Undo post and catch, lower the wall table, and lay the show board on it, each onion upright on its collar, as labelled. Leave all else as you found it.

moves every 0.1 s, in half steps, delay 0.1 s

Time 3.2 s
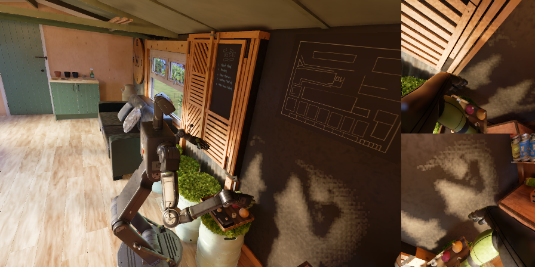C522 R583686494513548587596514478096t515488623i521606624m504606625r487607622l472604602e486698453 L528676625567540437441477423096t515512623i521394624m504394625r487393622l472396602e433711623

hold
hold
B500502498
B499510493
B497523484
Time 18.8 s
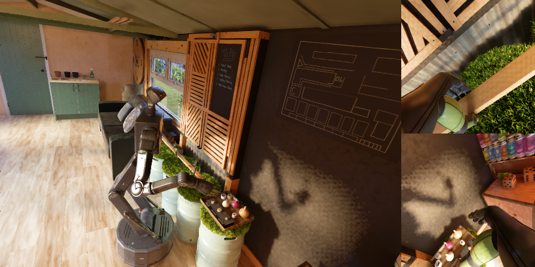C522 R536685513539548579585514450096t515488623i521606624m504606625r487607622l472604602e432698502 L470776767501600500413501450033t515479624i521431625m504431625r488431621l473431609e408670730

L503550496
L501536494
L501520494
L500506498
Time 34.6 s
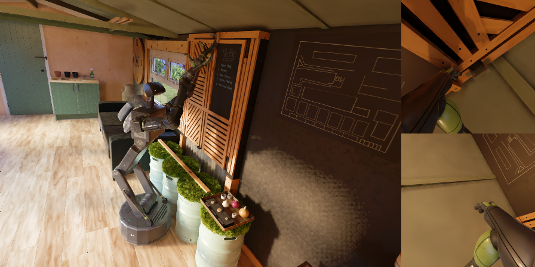C522 R495498594485401497595486474096t515464606i521630607m504630608r487631604l470623586e464608565 L512470767484401499414514451096t515536606i521370607m505372609r490370605l469375583e480592750

L518502467m499497498r496499499
L518498467m499496498
L518494469r495498499
L516490468m498495497
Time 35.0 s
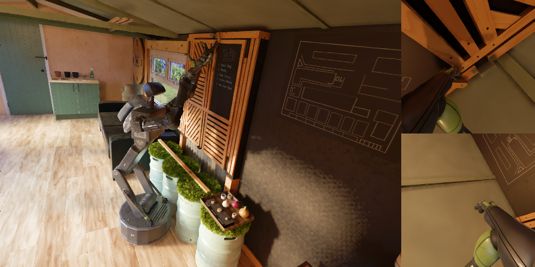C522 R495498594485401497595486474096t515464606i521630607m504630608r487631604l470623586e464608565 L515470762484401499414514450096t515536606i521370607m505372609r491370604l469374583e482592747

L515486470r494498500
L513482472r494499500
L511480473r494500500
L508480477r494501501
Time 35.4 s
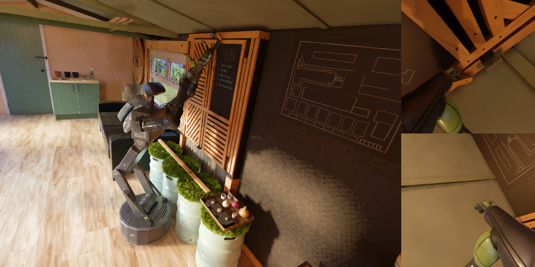C522 R495498594485401497595486474096t515464606i521630607m504630608r487631604l470623586e464608565 L518468757485401499414513450096t515536606i521370607m504370608r488367603l469374583e483588741

L505482481m498496498
L502488488r497502502
Lr499502501
Lm496497498r503501500
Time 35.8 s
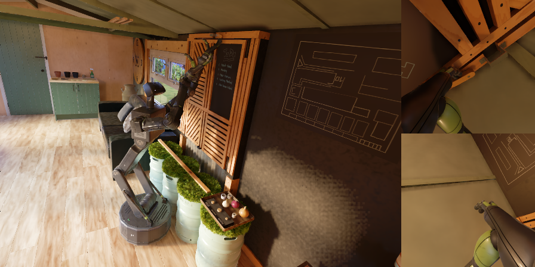C522 R495498594485401497595486474096t515464606i521630607m504630608r487631604l470623586e464608565 L520465755486401499414513450096t515536606i521370607m506369608r483368604l469374583e483586738

Lm495497498
Lr504500500
L499500496m495497498
L501504494
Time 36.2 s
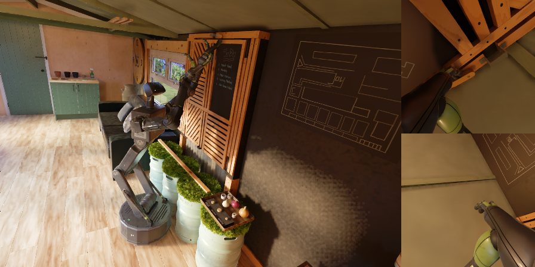C522 R495498594485401497595486474096t515464606i521630607m504630608r487631604l470623586e464608565 L519465755486401500414513451096t515536606i521370607m505369608r487369604l469375583e483586738

L501512492m496497499
L501518492
L501524496
L499526496m500497498
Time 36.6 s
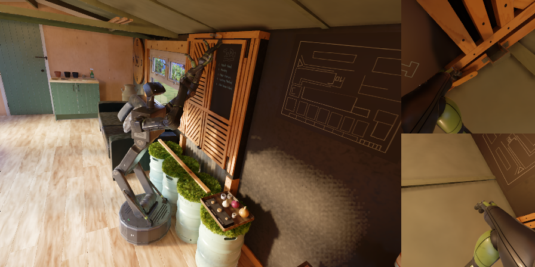C522 R496499593485401497595487474096t515464606i521630607m504630608r487631604l470623586e464608565 L521468753485401499414514451096t515536606i521370607m501369608r487369604l469375583e485590741

L499528494
L501528494m501498498
L501526494m502501500
L503522496m502500500
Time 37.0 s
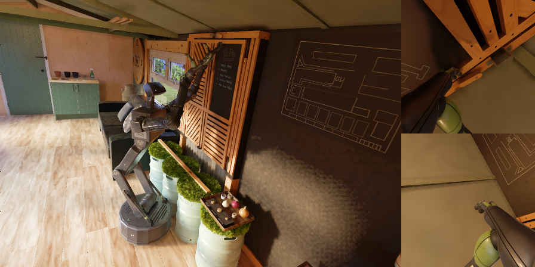C522 R496498594485401497595487474096t515464606i521630607m504630608r487631604l470623586e464608565 L522474752485401499414514451096t515536606i521370607m502369608r487369604l469375583e487596744

L504518501m502499500
L504514503m501500500
L504514503
L503512505
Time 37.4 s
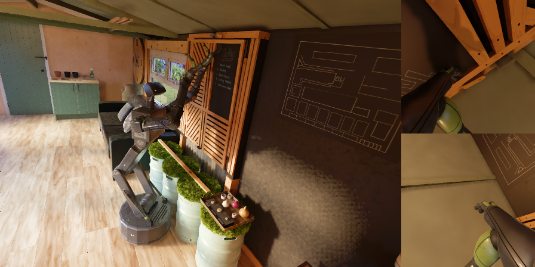C522 R495498593485401497595486474096t515464606i521630607m504630608r487631604l470623586e464608565 L522478751484401499414515451096t515536606i521370607m504373610r487369604l469375583e488600746

L496506499m501495497
L487502494
L480496488m501495497
R494498499 L472492487m500496498
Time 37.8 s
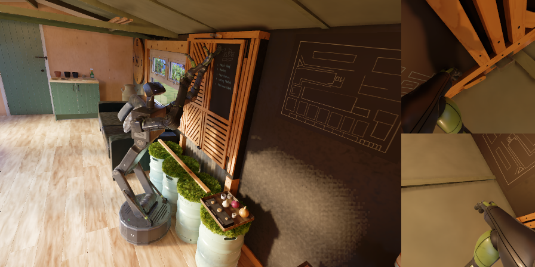C522 R496499594485401497595487474096t515464606i521630607m504630608r487631604l470623586e464608565 L521480751484401499414514451096t515536606i521370607m504370608r487369604l469375583e488600747

L466492484m500496498
L465492482
L463494481m500498499
L463494481
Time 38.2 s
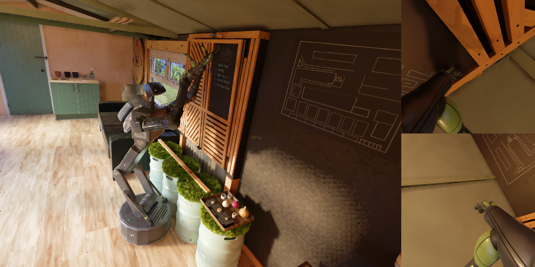C522 R495498594485401497595486474096t515464606i521630607m504630608r487631604l470623586e464608565 L515478747485401499414514451096t515536606i521370607m504368608r487369604l469375583e486599748

L463496481m500499499
L465496482
L465496482
L463498481
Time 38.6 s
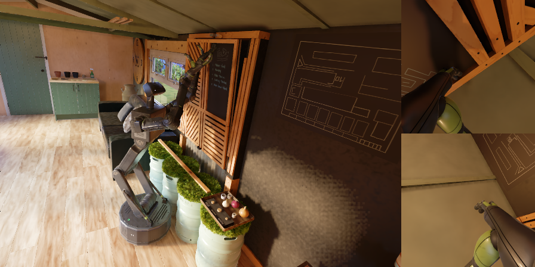C522 R495498593485401496595486474096t515464606i521630607m504630608r487631604l470623586e464608565 L506478742485401499414513451096t515536606i521370607m504371609r487369604l469375583e485598749

L463500481m499496498
L463500481
L462500483
L464500484501500496500m499494497
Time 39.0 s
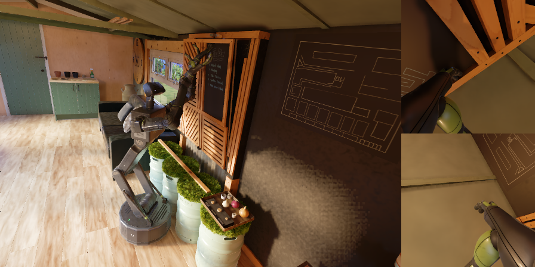C522 R495498593485401496595486474096t515464606i521630607m504630608r487631604l470623586e464608565 L497478737486401499413513451096t515536606i521370607m504372609r487369604l469375583e484597750

L466500484
L472500487m499494497
L481498493m499493497
L492496499
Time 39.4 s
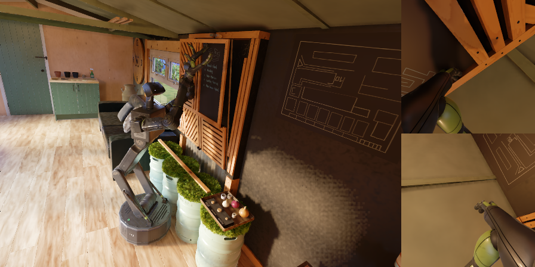C522 R494498593485401496595486474096t515464606i521630607m504630608r487631604l470623586e464608565 L488480732487401499413512452096t515536606i521370607m504371609r487369604l469375583e483595749

hold
Lm500493497
hold
Lm500492497
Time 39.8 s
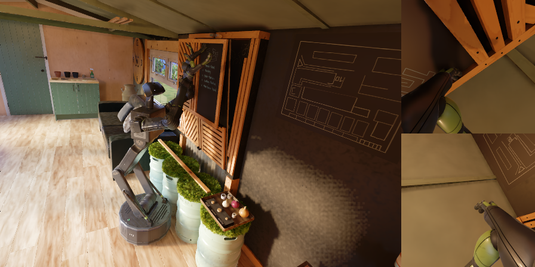C522 R494498593485401496595486474096t515464606i521630607m504630608r487631604l470623586e464608565 L487480731488401500413511452096t515536606i521370607m504371609r487369604l469375583e483595749

hold
hold
L515494507501500492500m499491496 B500500502
L515494505 B500500503
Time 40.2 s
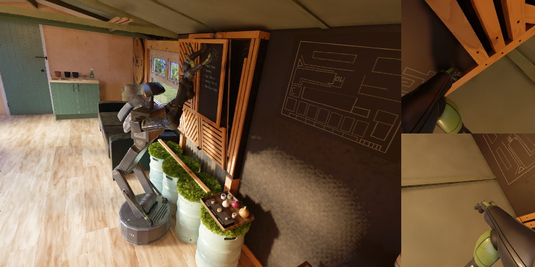C522 R495498593485401496595486474096t515464606i521630607m504630608r487631604l470623586e465608565 L487480731488401500413511452096t515536606i521370607m504372609r487369604l469375583e483595749

L516494503m499490496 B500500504
L518494503501502494500 B499499505
L520494501m500490495 B499499507
L520494499501502492500 B499499508
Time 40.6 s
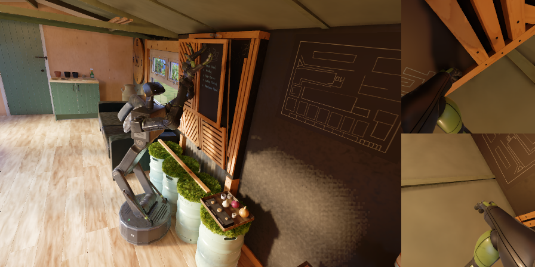C522 R495498594485401496596486475096t515464606i521630607m504630608r487631604l470623586e466608566 L487480731488401500413511452096t515536606i521370607m504371609r487369604l469375583e482595749

L523494498501504492500m500490495 B500499509
L527494498501504494500m500490495 B500499510
L527494498501504494500 B499500511
L529494497501504494500m499490495 B499499512
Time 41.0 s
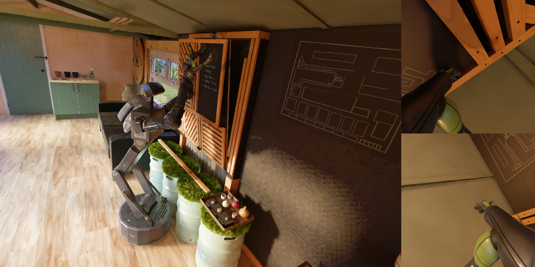C522 R496498596485401496597486478096t515464606i521630607m504630608r487631604l470623586e468608568 L487480731487401500413512452096t515536606i521370607m505370608r487369604l469375583e480595750

L529496497501504494500 B499499513
L531496495501506494500 B499499514
L534496494501506494500 B499499515
L534496492501506494500 B499498516
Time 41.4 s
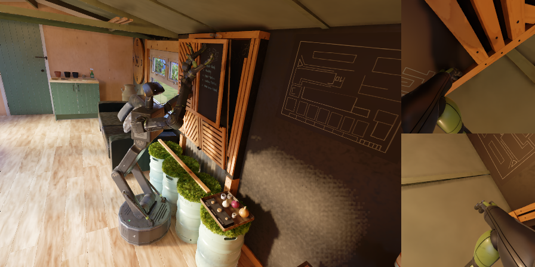C522 R498498600485401495597486482096t515464606i521630607m504630608r487631604l470623586e471608570 L487480731487401500413512452096t515536606i521370607m504370608r487369604l469375583e477595751

L534496490501506494500 B499498517
L536496490501506494500 B499498518
L537496488501506496500 B498499518
L539496488501508496500 B498499519
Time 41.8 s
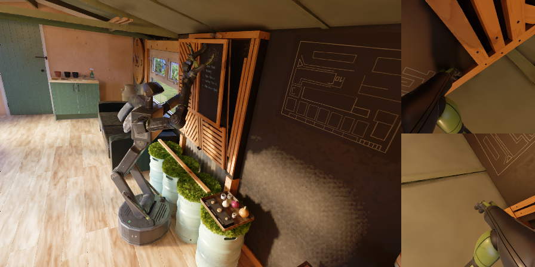C522 R501498605486401494598486488096t515464606i521630607m504630608r487631604l470623586e475608573 L487480731487401500413512452096t515536606i521370607m504370608r487369604l469375583e473595751

L539496488501508494500 B499498520
L539496488501508494500m499490495 B499498521
L541496485501508494500 B498498522
L541496485501508496500m500490495 B498498522
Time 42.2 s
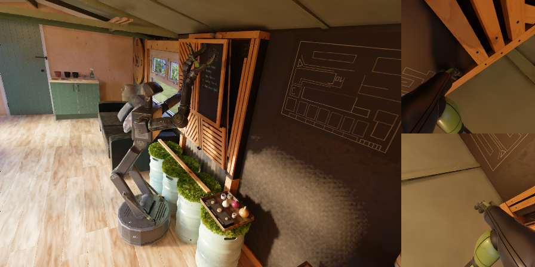C522 R503498611486401493599486494096t515464606i521630607m504630608r487631604l470623586e480608578 L487479731486401499413512452096t515536606i521370607m504370608r487369604l469375583e469595751

L541496485501508496500 B499498522
L541498485501508494500 B499498523
L543498485501510494500 B498498524
L543498483501510496500m500492495 B498498524
